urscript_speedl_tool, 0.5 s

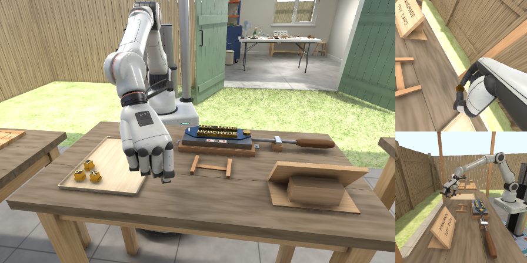R -101 381 459, 1 100 -3, 47 -3 -88, 9, tips 24 44 154, 25 86 157, 9 62 90, -14 58 81, -31 59 73. Base. Camera 1294, 0 47 88, 100 1 0

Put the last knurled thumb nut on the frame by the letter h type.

speedl(in_tool([0.128, -0.142, -0.044, 0.00, 0.00, -0.06]), a=5)
rq_move(255)
set_thumb([0.000, 0.000, 0.000])
set_index([0.000, 0.000, 0.000])
set_middle([0.000, 0.004, -0.003])
set_ring([-0.002, 0.003, -0.002])
set_little([-0.001, 0.002, -0.001])
set_base([0.000, 0.000, 0.000])
